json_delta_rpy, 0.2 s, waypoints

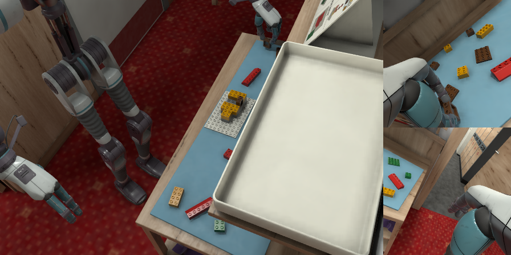R 428 -435 249, 1 0 -100, 100 1 1, 119, tips 21 -14 152, 30 130 154, 6 130 155. L 465 578 72, 2 0 -100, -100 2 -2, 12, tips 21 -34 153, 23 -80 155, 9 -53 85. Base. Camera 1047 -470 1096, -44 40 -80, 78 62 -12

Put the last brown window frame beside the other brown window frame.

{"right": {"position": {"x": 0.0, "y": -0.2, "z": -0.3}, "thumb": {"thumb_x": -0.1, "thumb_y": 0.1, "thumb_z": 0.0}, "index": {"index_x": 0.0, "index_y": -0.1, "index_z": 0.0}}, "left": {"position": {"x": 4.0, "y": -39.4, "z": 10.3}, "rotation": {"roll": -0.2, "pitch": 0.5, "yaw": -9.1}, "grip": 0.00, "thumb": {"thumb_x": 2.2, "thumb_y": -18.4, "thumb_z": -5.0}, "index": {"index_x": 3.0, "index_y": 19.1, "index_z": -6.0}, "middle": {"middle_x": 0.0, "middle_y": -0.1, "middle_z": -3.5}}, "base": {"forward": -0.1, "left": -0.1, "turn_left": 0.0}}
